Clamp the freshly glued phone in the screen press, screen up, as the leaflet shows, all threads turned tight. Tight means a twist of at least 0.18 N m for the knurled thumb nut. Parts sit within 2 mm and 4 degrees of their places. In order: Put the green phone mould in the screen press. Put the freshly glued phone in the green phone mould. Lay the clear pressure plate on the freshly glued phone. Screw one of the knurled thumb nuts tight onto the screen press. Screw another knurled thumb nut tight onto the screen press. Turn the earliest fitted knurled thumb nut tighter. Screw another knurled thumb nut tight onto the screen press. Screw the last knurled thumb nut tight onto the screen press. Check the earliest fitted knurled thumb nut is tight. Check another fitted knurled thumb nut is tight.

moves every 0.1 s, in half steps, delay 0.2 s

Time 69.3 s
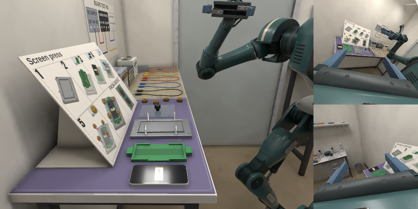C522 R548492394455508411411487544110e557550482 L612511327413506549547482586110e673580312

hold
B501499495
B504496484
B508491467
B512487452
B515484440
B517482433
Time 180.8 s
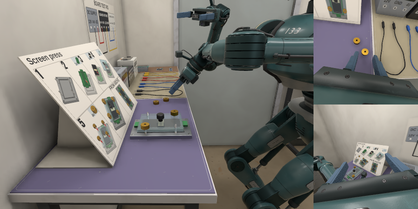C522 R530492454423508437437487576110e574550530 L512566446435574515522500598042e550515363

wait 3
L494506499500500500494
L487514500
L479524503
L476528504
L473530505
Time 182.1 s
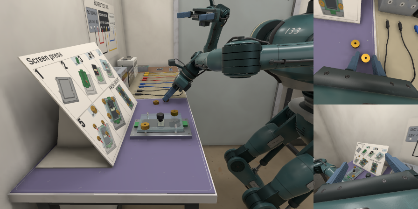C522 R530492454423508437437487576110e574550530 L505574448435574514522500598036e550521366

hold
hold
hold
L500500500500500500483
hold
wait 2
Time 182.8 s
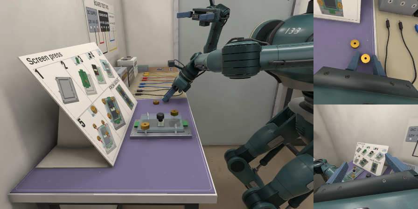C522 R530492454423508437437487576110e574550530 L505574448435574515522500598027e550521366

L500498500
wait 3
L500496500
L501490498
L502480481500498500500
L505468456500494500500
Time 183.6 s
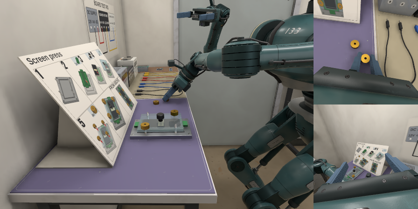C522 R530492454423508437437487576110e574550530 L505573448435574515522500598025e550520365

L510460427500490500500e510472436
L514458400500486500500e519464418
L516458386500484500500
L517462380498484499500
L516466377498484499500
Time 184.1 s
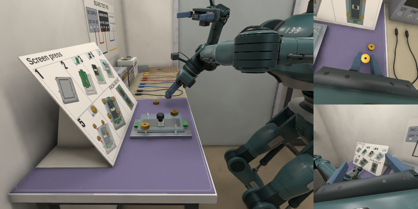C522 R530492454423508437437487576110e574550530 L508564427433574509512500599025e553513348

L517480375500484500500
L518494373500482500500e560494407
L517506371498482499500
L518512373498484499500
L517516380500484500500
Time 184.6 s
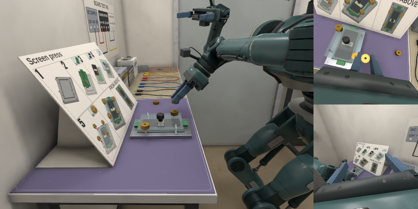C522 R530492454423508437437487576110e574550530 L512559394433574498497500600025e568512322

L514512405500486500500
L509508440
L504504469498496499500
L502502486
L501500494500498500500
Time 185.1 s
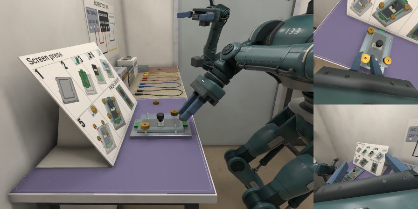C522 R530492454423508437437487576110e574550530 L515562373434574492488500599025e583515309

hold
L499500497
hold
L500500500
hold
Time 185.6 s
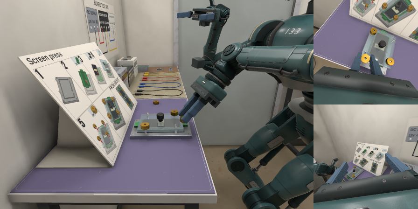C522 R530492454423508437437487576110e574550530 L515562372434574491487500599025e583515308

hold
L487500498e497492501
L476500495
L471500495
L476502495
L484502497
L492504498
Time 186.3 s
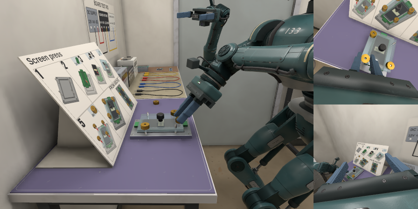C522 R530492454423508437437487576110e574550530 L509562371434574491487500599025e582514309

L497506501
L500510500
L500510500
L500510500
hold
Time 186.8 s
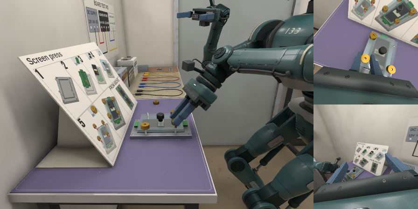C522 R530492454423508437437487576110e574550530 L508564371434574491487500599025e581515309

hold
hold
L500500500502500496513
L500500500502500492500
L502502501502500481500
